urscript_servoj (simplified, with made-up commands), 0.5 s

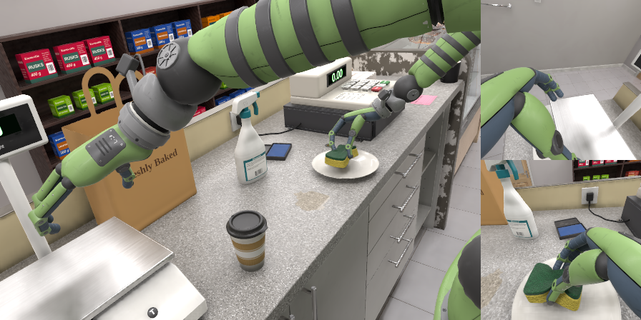R joints 27 17 28 130 -60 -10 63, 560 -131 62, 4 60 -80, 100 1 5, 37, tips 15 15 146, 24 66 144, 6 68 145. L joints 41 -13 15 109 -58 37 111, 502 608 302, 60 5 -80, 8 -100 0, 106, tips 15 19 143, 23 -102 144, 6 -101 144. Torso joints 428. Camera 6 724 558, 70 -57 -44, -67 -73 -13
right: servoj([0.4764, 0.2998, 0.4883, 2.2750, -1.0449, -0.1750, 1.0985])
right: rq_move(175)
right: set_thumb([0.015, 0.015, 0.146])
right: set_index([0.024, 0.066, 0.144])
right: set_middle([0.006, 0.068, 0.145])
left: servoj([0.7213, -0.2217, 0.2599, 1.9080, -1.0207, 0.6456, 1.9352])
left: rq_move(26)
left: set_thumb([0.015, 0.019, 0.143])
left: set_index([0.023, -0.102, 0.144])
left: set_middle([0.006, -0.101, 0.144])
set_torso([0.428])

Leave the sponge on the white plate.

right: servoj([0.4451, 0.3528, 0.3837, 2.2885, -0.9808, -0.2502, 0.9718])
right: rq_move(207)
right: set_thumb([0.015, 0.021, 0.147])
right: set_index([0.023, 0.062, 0.143])
right: set_middle([0.006, 0.063, 0.144])
left: servoj([0.7216, -0.2214, 0.2610, 1.9078, -1.0224, 0.6464, 1.9370])
left: set_thumb([0.015, 0.020, 0.143])
